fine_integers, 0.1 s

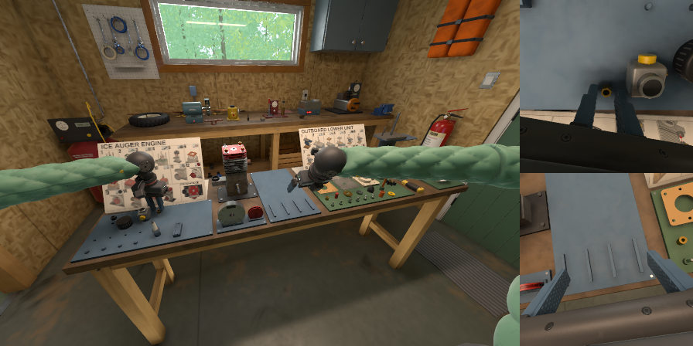R 648 -337 126, 57 -1 -82, -1 -100 0, 106. L 794 245 27, -1 0 -100, 23 97 0, 24. Base. Camera 148 -25 518, 83 -23 -50, -26 -97 0
64758,-33664,12580,29930,-95,9433,10564,79394,24462,2678,-3629,-31152,9,2412,0,0,0

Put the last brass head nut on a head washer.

64766,-33678,12569,29932,-98,9437,10564,79365,24519,1745,-3633,-31155,12,2412,1,-7,-3
